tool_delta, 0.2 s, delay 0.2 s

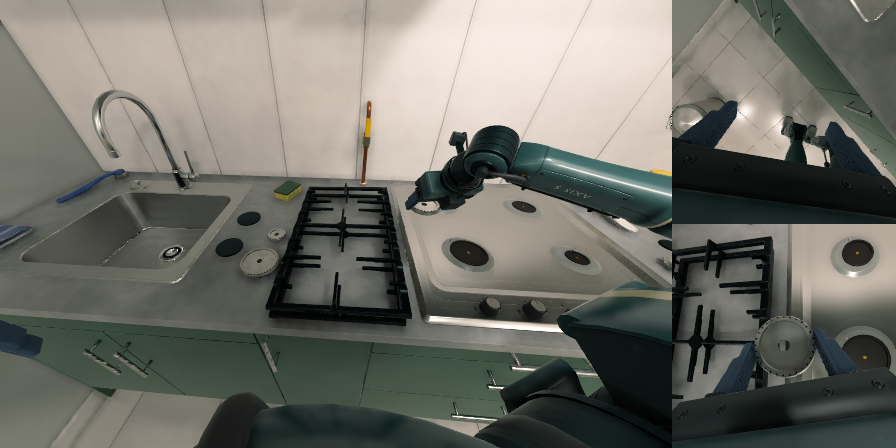R 215 293 455, -9 81 58, 99 1 14, 71. L -421 278 92, -11 98 18, 87 1 48, 110. Base. Head -21 38. Camera 452, 0 62 79, 100 0 0

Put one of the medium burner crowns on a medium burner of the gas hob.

R510529529495500507490
